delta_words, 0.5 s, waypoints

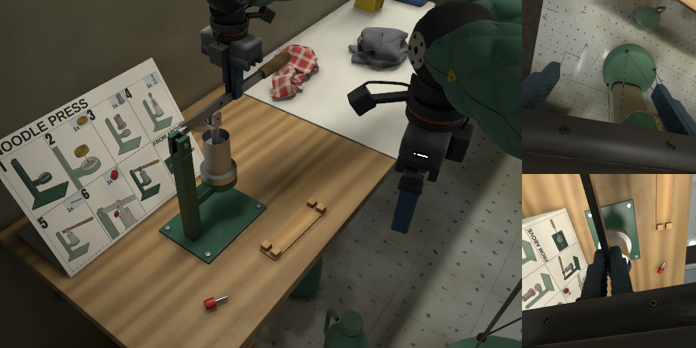R -55 520 803, 1 100 1, 79 0 -61, 7. L 196 445 446, 0 100 0, 42 0 91, 110. Base. Camera 821, 0 68 73, 100 0 0

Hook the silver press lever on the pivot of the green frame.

R down 12 tipaway 0 close 7 L right 0 tipaway 0 B500500500
